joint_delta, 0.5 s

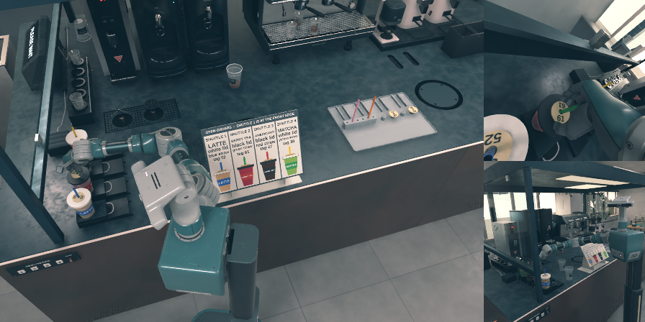R joints 60 58 -61 79 45 -64 53, 655 -409 168, 3 0 -100, 88 -48 3, 42, tips 15 17 124, 24 75 126, 7 74 126, -10 41 61, -22 40 55. Torso joints 854. Base. Camera -151 504 1438, 8 -64 -77, -99 -12 0

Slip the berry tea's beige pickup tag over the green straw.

R500499500501498498501501t500499500i500501500m500501500r500499500l500500500 B500500500
